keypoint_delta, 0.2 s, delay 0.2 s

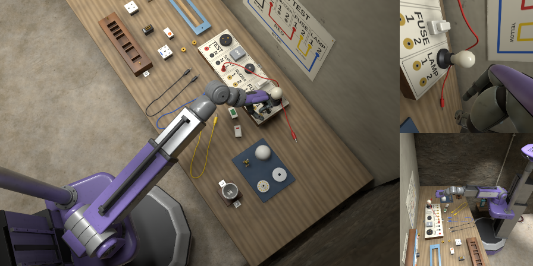R 159 1260 450, 46 72 -52, 74 1 67, 5, tips 15 31 122, 15 65 123, 6 36 87, -8 31 78, -18 32 70. Base. Camera 1391, -5 96 29, 100 6 0

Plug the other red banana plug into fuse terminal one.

R610515476472503490470503478t500500499i500501500m500500500r500500499l500501501 B500500500
